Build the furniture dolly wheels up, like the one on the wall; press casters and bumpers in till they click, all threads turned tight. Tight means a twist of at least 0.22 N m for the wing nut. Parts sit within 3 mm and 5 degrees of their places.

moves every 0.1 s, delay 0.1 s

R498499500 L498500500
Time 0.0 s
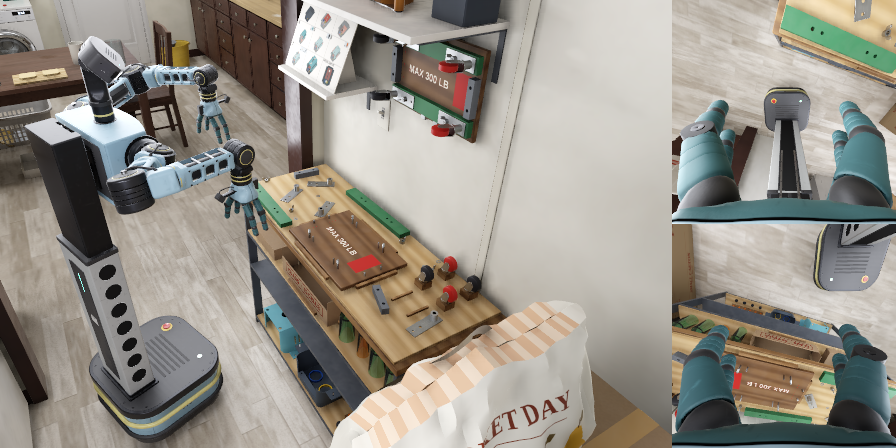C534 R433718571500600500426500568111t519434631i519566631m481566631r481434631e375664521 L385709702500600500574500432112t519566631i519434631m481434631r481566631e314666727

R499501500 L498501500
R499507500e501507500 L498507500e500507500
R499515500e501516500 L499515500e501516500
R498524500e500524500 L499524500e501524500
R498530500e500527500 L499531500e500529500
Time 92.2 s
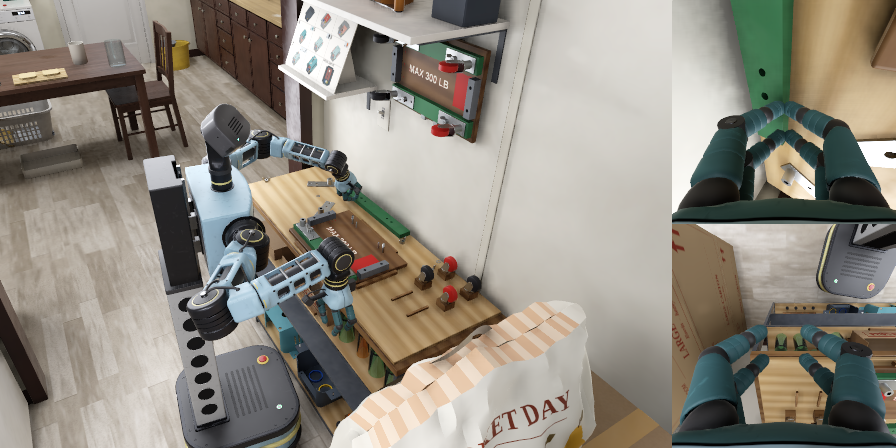C534 R500742490500600500450500586033t519475631i519525631m481525631r481475631e432703458 L517771695529587540425547454000t519507630i519494630m481495631r481508631e428717697

L501485501
L501482501t500500501i500502499m500502499r500498499
L501483500498499501500t500512502i500490501m500490501r500509501
L503486496492498505500t500527502i500474502m500474502r500524501
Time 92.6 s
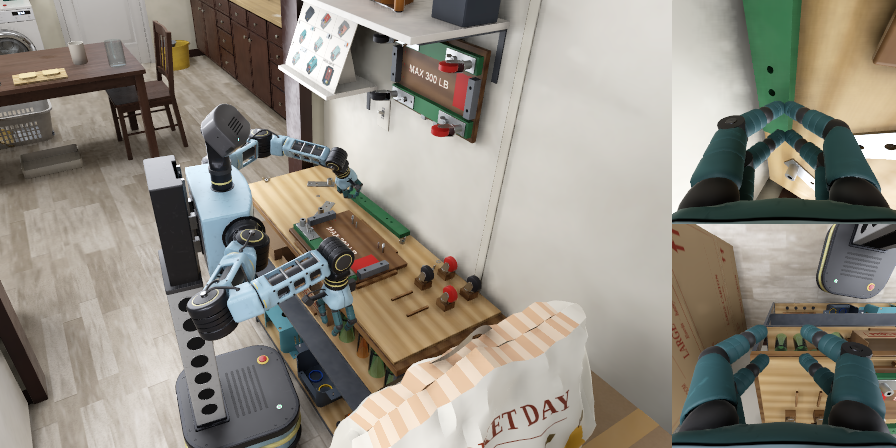C534 R500742490500600500450500586033t519475631i519525631m481525631r481475631e432703458 L517767695529587540425547454000t519507630i519494631m481495631r481508631e428716697

L508492490480494514500t500531500i500468500m500468500r500530500
L514496484470492520500i500475500
L516500481466491522500t500510499i500487499r500512499
L513501482470493517500t500502499m500495499
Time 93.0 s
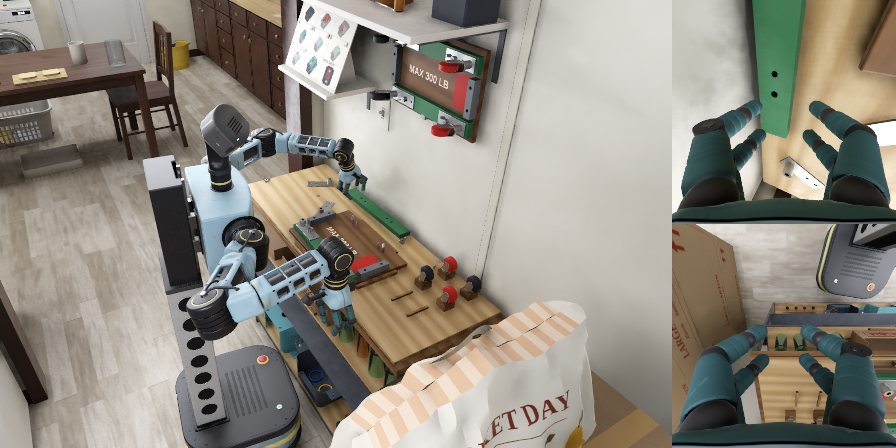C534 R500742490501600500450500586033t519475631i519525631m481525631r481475631e432703458 L519764693517595526423529444054t519537631i519466632m481467632r481534632e435714694

L507501488480496510500t500499500
hold
L499500499497499501500i500501500
hold
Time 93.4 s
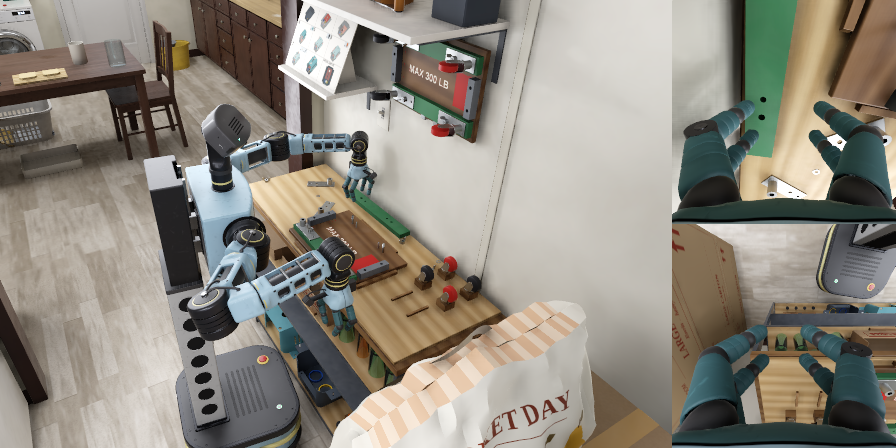C534 R500742490500600500450500586033t519475631i519525631m481525631r481475631e432703458 L522765687500600500424500435061t519538631i519462631m481462631r481538631e445714686

hold
Lt500499500
hold
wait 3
L497501504500503500500t500510500i500491499m500491500r500509500
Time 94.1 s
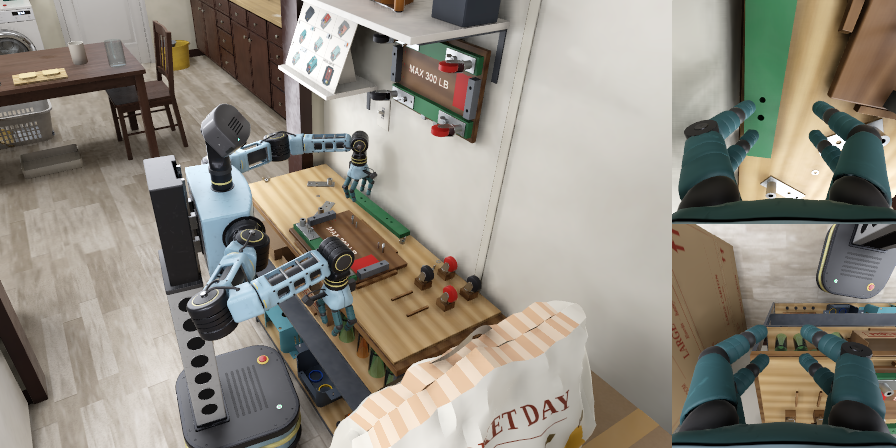C534 R500742490500600500450500586033t519475631i519525631m481525631r481475631e432703458 L522765687500600500424500435059t519537631i519462632m481462631r481538631e446714686

L495503507500506500500t500522500i500479499m500479500r500521500
L494504511500509500500t500523500i500477500m500477500r500523500
L493505512500510500500
L493505512500510500500
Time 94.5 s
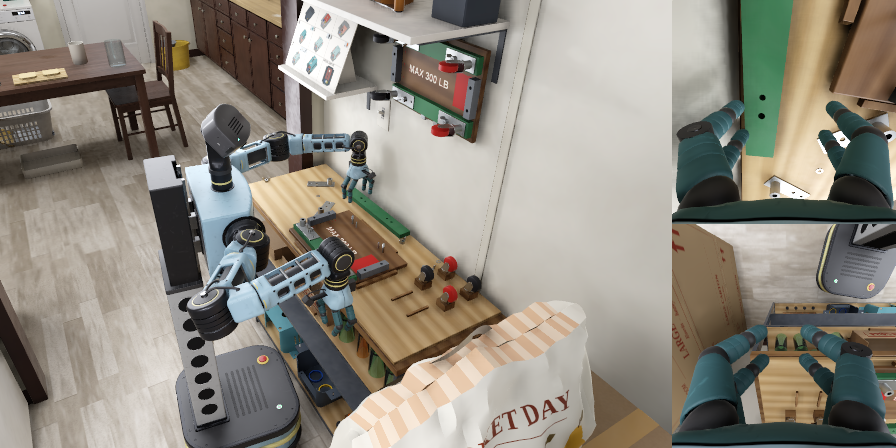C534 R500742490500600500450500586033t519475631i519525631m481525631r481475631e432703458 L522766689500600500421500438093t519556632i519447632m481447632r481553632e445715687

L494505511500509501500
L496503508
L497501505500503500500
hold
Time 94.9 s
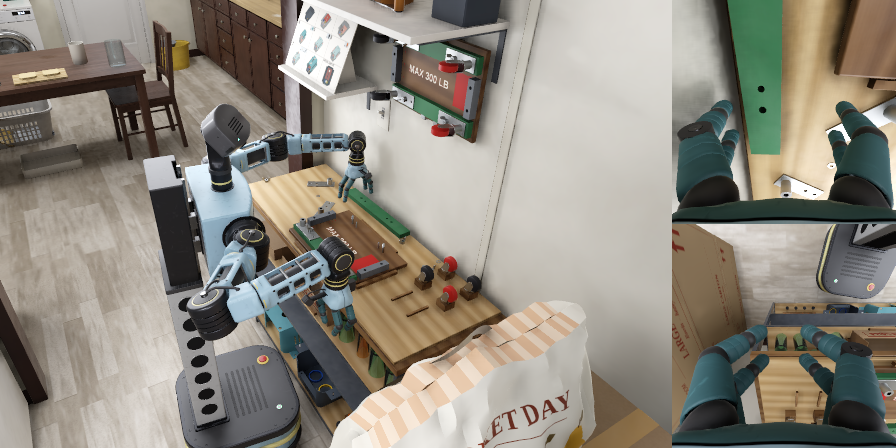C534 R500742490500600500450500586033t519475631i519525631m481525631r481475631e432703458 L520767693500600500415499447108t519562631i519438631m481439631r481561631e444715688

hold
hold
L499506499
L500512499500501500500
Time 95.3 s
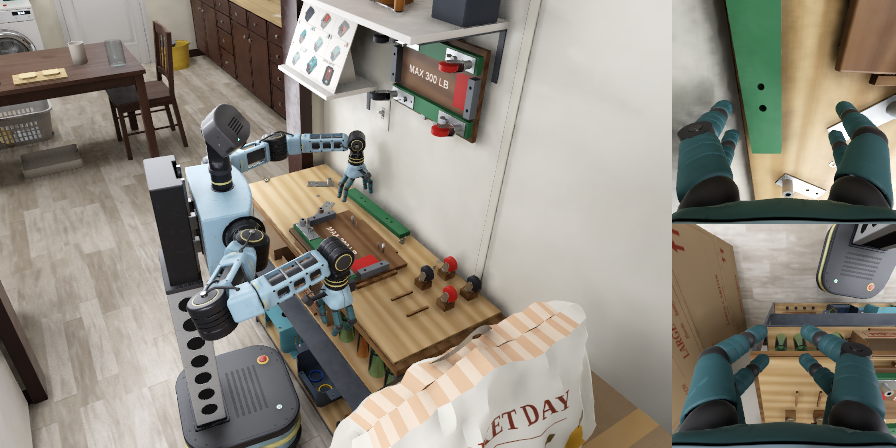C534 R500742490500600500450500586033t519475631i519525631m481525631r481475631e432703458 L520767693500600500415500448108t519562631i519438631m481439631r481561631e443715688

L500516499
L499516500
L499514500
L498512500
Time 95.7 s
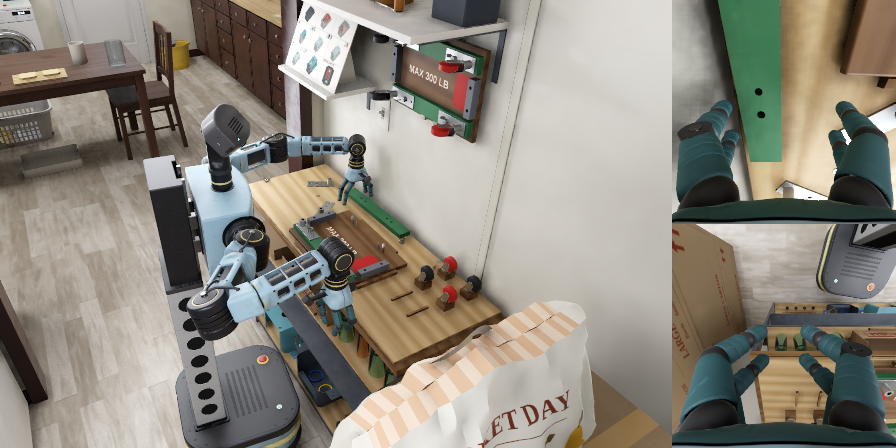C534 R500742490500600500450500586033t519475631i519525631m481525631r481475631e432703458 L520772693500600500414500448108t519562631i519438631m481439631r481561631e444717688

L499509500
L499506500
hold
hold
